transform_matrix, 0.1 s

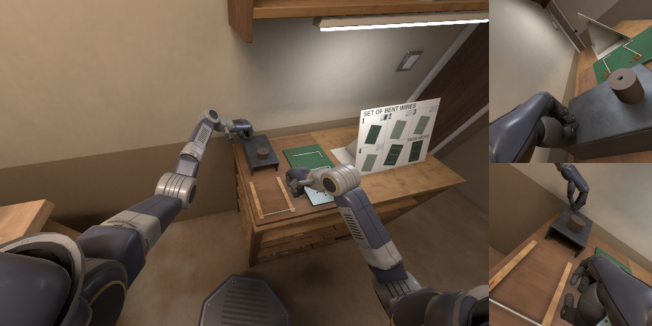R 460 -133 84, -5 10 -99, 95 31 -1, 7, tips 17 31 106, 18 63 108, 6 43 74, -10 40 66, -22 39 60. L 717 54 99, 18 -24 -95, -55 78 -30, 0, tips 15 -49 121, 22 -54 127, 4 -50 124, -12 -51 122, -27 -53 109. Base. Camera 107 8 624, 65 7 -75, 10 -99 0
right matrix: -0.311 0.949 -0.050 0.460 0.944 0.314 0.105 -0.133 0.115 -0.015 -0.993 0.084; gripper: 0.007; thumb: 0.017 0.031 0.106; index: 0.018 0.063 0.108; middle: 0.006 0.043 0.074; ring: -0.010 0.040 0.066; little: -0.022 0.039 0.060
left matrix: -0.816 -0.547 0.184 0.717 -0.577 0.781 -0.238 0.054 -0.014 -0.301 -0.954 0.099; gripper: 0.000; thumb: 0.015 -0.049 0.121; index: 0.022 -0.054 0.127; middle: 0.004 -0.050 0.124; ring: -0.012 -0.051 0.122; little: -0.027 -0.053 0.109
base: 0.000 0.000 0.000

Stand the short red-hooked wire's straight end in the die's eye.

right matrix: -0.317 0.947 -0.046 0.420 0.942 0.320 0.097 -0.099 0.106 -0.013 -0.994 0.082; thumb: 0.017 0.031 0.107; middle: 0.006 0.044 0.074; little: -0.021 0.039 0.060
left matrix: -0.820 -0.551 0.154 0.712 -0.572 0.788 -0.226 0.053 0.003 -0.273 -0.962 0.077; thumb: 0.016 -0.050 0.120; index: 0.021 -0.044 0.123; middle: 0.004 -0.048 0.124
